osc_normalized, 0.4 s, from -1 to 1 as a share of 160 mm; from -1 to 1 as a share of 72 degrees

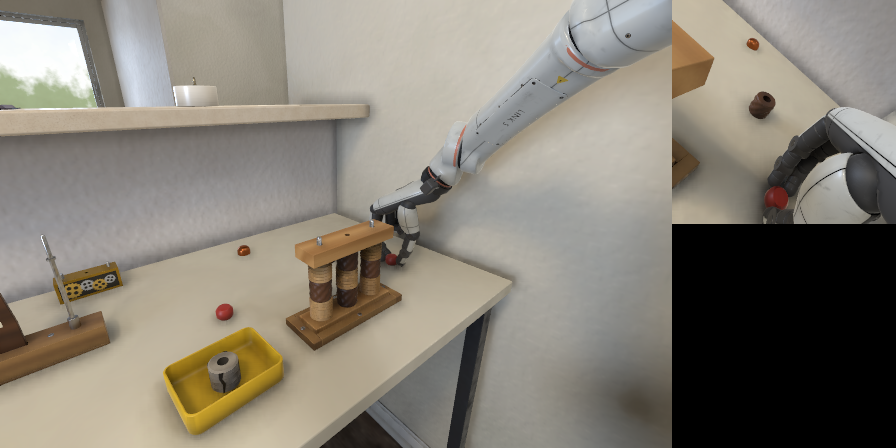R 619 -257 24, 1 0 -100, 99 14 1, 22, tips 21 41 177, 34 85 178, 9 85 178, -14 57 93, -30 56 84. Base. Camera 186 276 360, 72 -60 -36, -65 -76 -1

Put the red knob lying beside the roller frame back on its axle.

[-0.004, 0.010, 0.161, 0.001, 0.001, 0.046, 0.90, -0.007, 0.011, -0.007, -0.004, -0.013, -0.006, 0.001, -0.010, -0.008, 0.001, 0.005, -0.025, 0.005, 0.004, -0.023, 0.000, 0.000, 0.000]
